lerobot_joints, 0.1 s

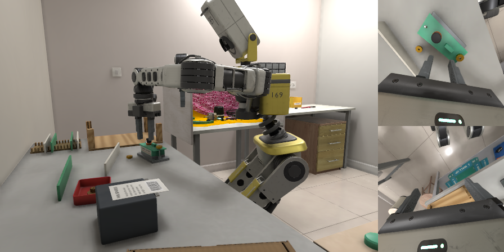R joints 100 52 -76 130 -71 102 -99, 309 -171 914, 0 0 -100, 0 100 0, 110. L joints 96 49 -92 105 -86 91 -63, 438 208 832, 0 0 -100, -87 49 0, 38. Torso joints 261. Base. Camera 284 1124 1022, 0 -99 -17, -100 1 -2
{"right_j1.pos": 100.1, "right_j2.pos": 51.8, "right_j3.pos": -76.2, "right_j4.pos": 129.6, "right_j5.pos": -70.9, "right_j6.pos": 102.5, "right_j7.pos": -99.4, "right_grip.pos": 100, "left_j1.pos": 95.6, "left_j2.pos": 49.1, "left_j3.pos": -92.4, "left_j4.pos": 104.8, "left_j5.pos": -86.0, "left_j6.pos": 90.9, "left_j7.pos": -63.3, "left_grip.pos": 35, "t1.pos": 261.5, "forward.pos": 0.0, "left.pos": 0.0, "turn_left.pos": 0.0}

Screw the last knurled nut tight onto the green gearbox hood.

{"right_j1.pos": 100.2, "right_j2.pos": 51.8, "right_j3.pos": -76.1, "right_j4.pos": 129.6, "right_j5.pos": -70.9, "right_j6.pos": 102.5, "right_j7.pos": -99.4, "right_grip.pos": 100, "left_j1.pos": 95.2, "left_j2.pos": 44.4, "left_j3.pos": -92.2, "left_j4.pos": 97.9, "left_j5.pos": -86.2, "left_j6.pos": 91.0, "left_j7.pos": -43.0, "left_grip.pos": 35, "t1.pos": 261.4, "forward.pos": 0.0, "left.pos": 0.0, "turn_left.pos": 0.0}
